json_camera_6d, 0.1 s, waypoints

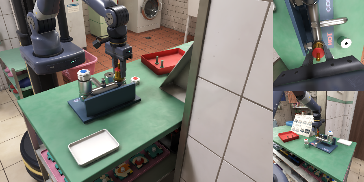R -69 -75 927, 0 84 54, -70 -38 61, 35. Base. Camera 552, 1 -84 -54
{"arm": {"position": [-0.069, -0.075, 0.927], "rotation": [-0.719, 0.376, -0.585, -0.695, -0.384, 0.608], "gripper": 0.035}, "base": [0.000, 0.000, 0.000]}

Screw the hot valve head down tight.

{"arm": {"position": [-0.072, -0.075, 0.926], "rotation": [-0.882, 0.256, -0.397, -0.472, -0.477, 0.741], "gripper": 0.000}, "base": [0.000, 0.000, -0.001]}
